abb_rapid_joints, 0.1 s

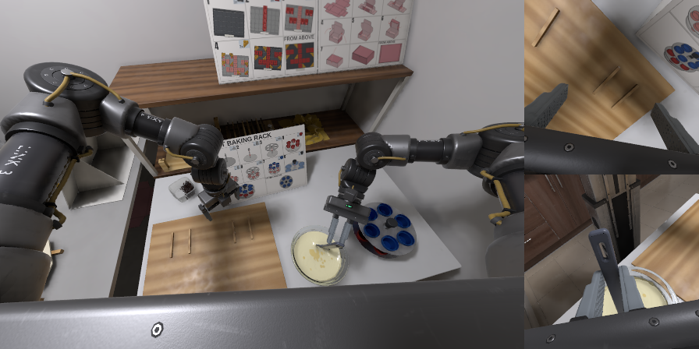R joints 80 45 -106 114 -68 43 4, 268 -220 986, -77 37 -52, 43 90 0, 20. L joints 95 14 -119 116 -63 -7 -131, 420 120 933, 0 0 -100, 65 -76 0, 110. Torso joints 822. Base. Head -3 53. Camera 125 -4 1509, 60 -3 -80, -4 -100 0
T_ROB_R: MoveAbsJ [80.2,45.1,-106.5,114.0,-67.7,43.1,4.0], vmax, fine, tool0;
T_ROB_R: g_MoveTo 20.4;
T_ROB_L: MoveAbsJ [95.2,14.1,-118.6,116.2,-63.2,-7.2,-130.6], vmax, fine, tool0;
T_ROB_L: g_MoveTo 110.0;
Set_torso [821.5];
Set_base [0.0,0.0,0.0];
Set_head [-2.5,53.1];

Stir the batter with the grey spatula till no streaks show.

T_ROB_R: MoveAbsJ [79.1,39.9,-104.5,114.1,-63.9,41.5,10.9], vmax, fine, tool0;
T_ROB_R: g_MoveTo 0.0;
T_ROB_L: MoveAbsJ [95.2,14.0,-118.6,116.3,-63.2,-7.3,-130.3], vmax, fine, tool0;
Set_base [0.1,0.0,0.0];
